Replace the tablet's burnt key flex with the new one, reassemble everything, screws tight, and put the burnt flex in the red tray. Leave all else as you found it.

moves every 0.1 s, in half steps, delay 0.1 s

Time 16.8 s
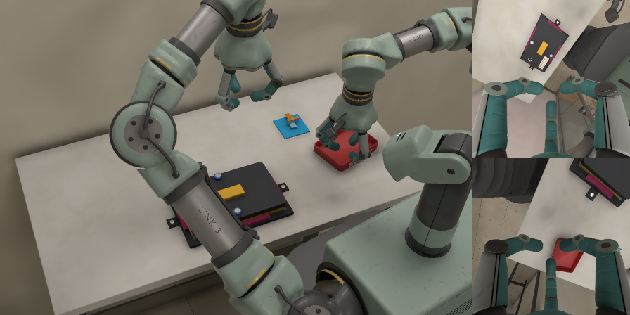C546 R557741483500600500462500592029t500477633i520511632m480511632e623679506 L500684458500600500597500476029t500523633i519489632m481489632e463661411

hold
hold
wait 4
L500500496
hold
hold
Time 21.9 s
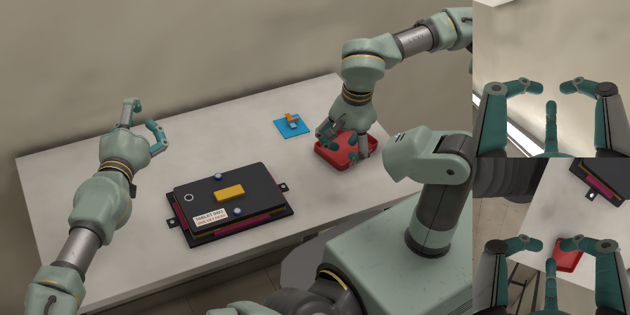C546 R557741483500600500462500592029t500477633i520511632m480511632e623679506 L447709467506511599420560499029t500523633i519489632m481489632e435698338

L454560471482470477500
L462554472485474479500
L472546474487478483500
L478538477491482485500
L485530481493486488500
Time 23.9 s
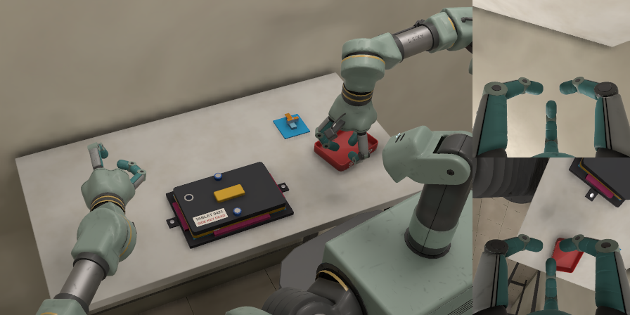C546 R556741483500600500462500592029t500477633i520511632m480511632e623679506 L436725459486525596438573471029t500523633i519489632m481489632e436704334

L491488513494488494500e494480526
L487486519491484493500e492476537
L486486525489480491500e491470547
L490484529487478487500e492462557
L496484532485474485500e493458569
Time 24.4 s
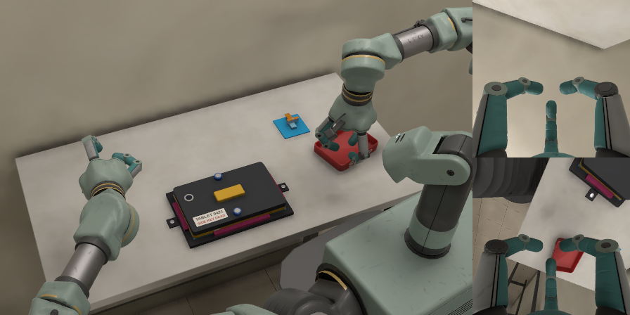C546 R556741483500600500462500592029t500477633i520511632m480511632e623679506 L432723464475534591448574458029t500523633i519489632m481489632e435698341

L504488536481472481500e493456581
L517494539478472477500e494462589
L531498538476472474500e499462598
L548506535474472472500e503466606
L566512530470472470500e507470612
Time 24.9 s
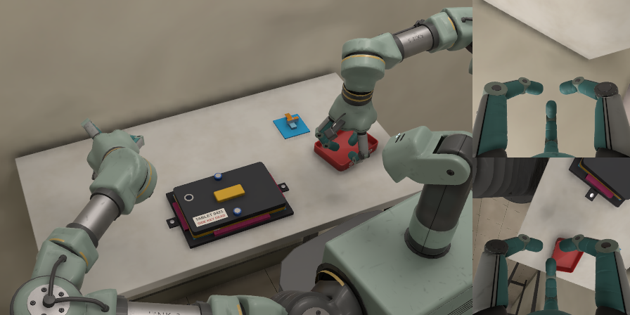C546 R556741483500600500462500592029t500477633i520511632m480511632e623679506 L435723472465552578470573439029t500523633i519489632m481489632e434689361

L584518524468474468500e512480619
L601522515464476466500e516486619
L615526504462478464500e520496619
L624528492458480465500e524502615
L629526481456484465500e527510610
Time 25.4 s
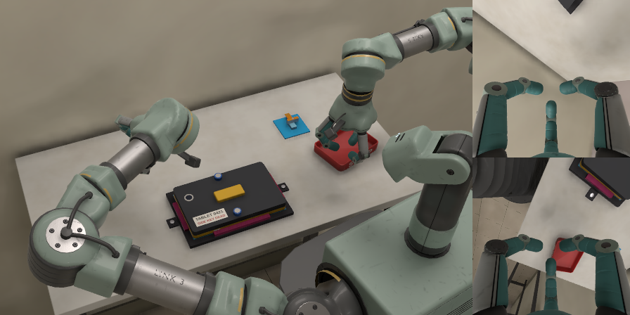C546 R557741483500600500462500592029t500477633i520511632m480511632e623679506 L459729475471581550504554416029t500523633i519489632m481489632e437686386

L630520471456488467500e529516602
L626514462456492469500e530520592
L617508456458494471500e532518582
L605502453460496475500e529522572
L589496454464498478500e526524562
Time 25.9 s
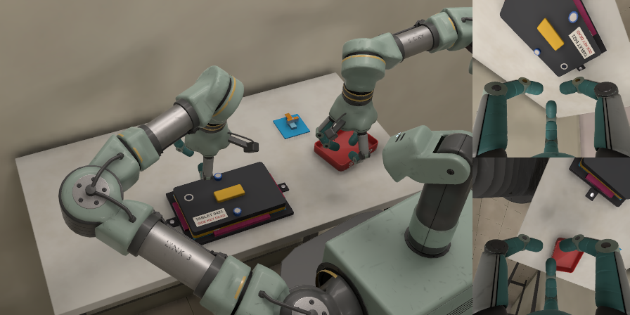C546 R557741483500600500462500592029t500477633i520511632m480511632e623679506 L485733467488597521519523405029t500523633i519489632m481489632e444689407

L571494459471500484500e523520551
L556492466477502487500e518514537
L538494475483502491500e516508527
L521494485490500495500e507510516
L507496491e505504508
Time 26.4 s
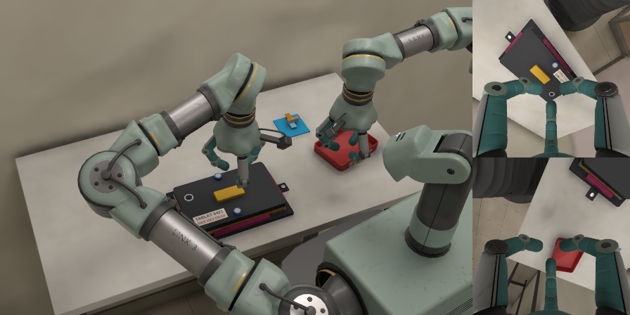C546 R557741483500600500462500592029t500477633i520511632m480511632e623679506 L499733459499600501520501402029t500523633i519489632m481489632e448692415

L502498496
hold
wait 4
L498500496
hold
hold
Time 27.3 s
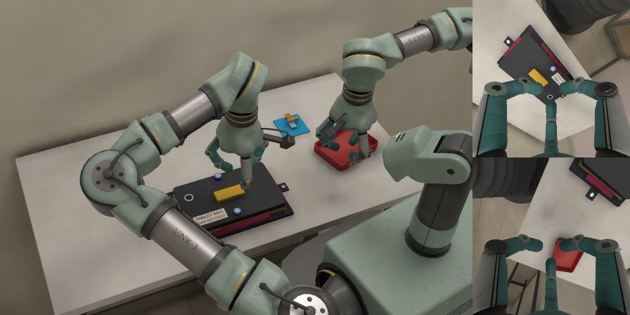C546 R557741483500600500462500592029t500477633i520511632m480511632e623679506 L499733458500600500521500402029t500523633i519489632m481489632e448692415

hold
L502518498
L502538498
L502554498
L500556498
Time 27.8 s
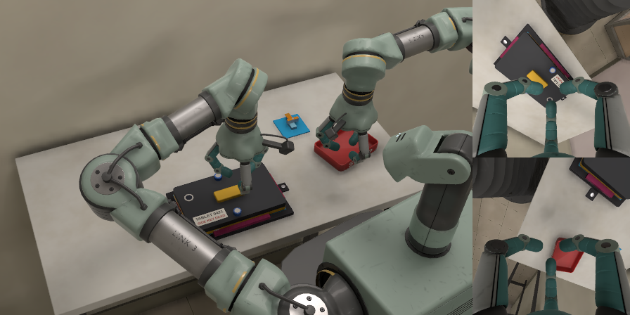C546 R557741483500600500462500592029t500477633i520511632m480511632e623679506 L499740458500600500521500402029t500523633i519489632m481489632e447697415

L500552498
L500544498
L502528498
L502512498
hold
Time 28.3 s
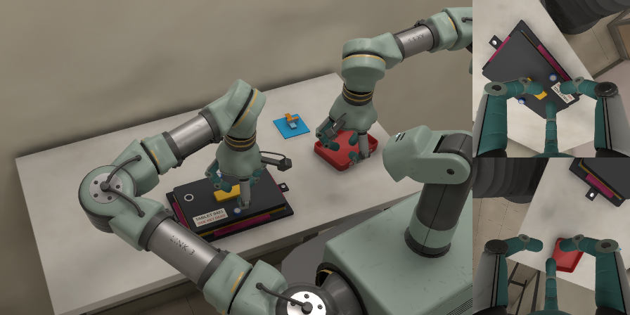C546 R557741483500600500462500592029t500477633i520511632m480511632e623679506 L499748458500600500521500402029t500523633i519489632m481489632e446703415

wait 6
L500516496500506500500t500498499i498501499m502501499
L498536494500512500500t500494497i493504496m507504496
L497554492500518500500t500497499i497502499m503502499e492544497
L495558492500520500500t500501501i501499502m499499502
L498552494500518500500
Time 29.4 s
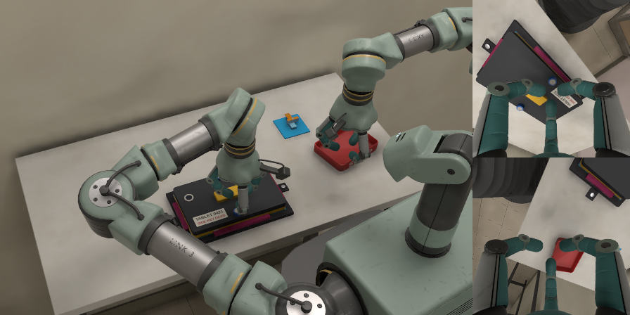C546 R557741483500600500462500592029t500477633i520511632m480511632e623679506 L499756458500600500511500401022t500520632i516491631m484491631e445709415

L500538496500516500500
L502520498500518500500
L502508498500524500500
L500500498500528500500
L500496498502530500500
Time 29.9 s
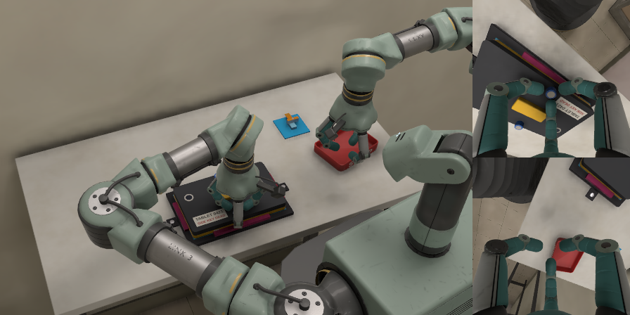C546 R557741483500600500462500592029t500477633i520511632m480511632e623679506 L499762457500600499497499400026t500521633i518489633m482489633e444711414

L500496498502530500500e500480496
L502498498500530500500e502456496
L502498500500530500500e507414491
L504500500500532500500e523366490
L500500498500524500500e531362488
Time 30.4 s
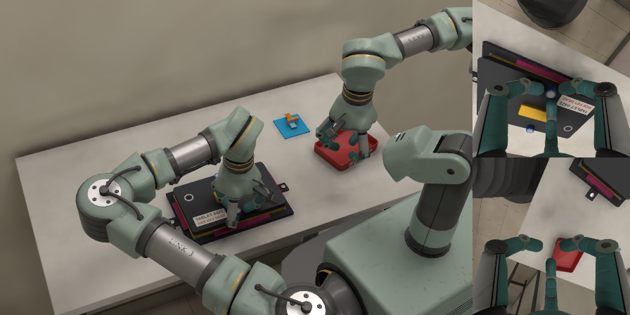C546 R557740483500600500462500592029t500477633i520511632m480511632e623679506 L499762457500600500473500404026t500521633i518489633m482490633e446696413

hold
Le512466497
Lm499498500
hold
hold
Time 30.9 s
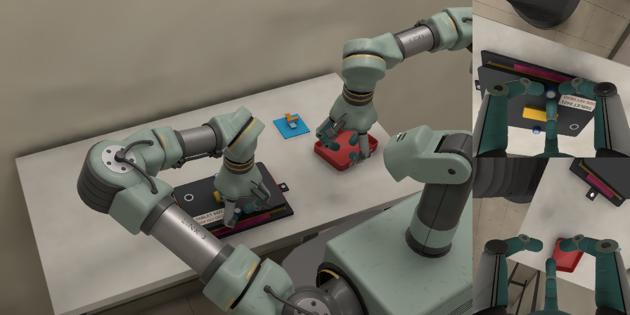C546 R557741483500600500462500592029t500477633i520511632m480511632e623679506 L499762457500600500465500406026t500521633i518489633m482490632e449684411

Lt500495500i496503500m503501501
Lm503502501
L502500500500498498500t500495500i495503500m504502501
Lt500496500i495503500m504502500
L502500498500496500500t500496500i495503500m504502500
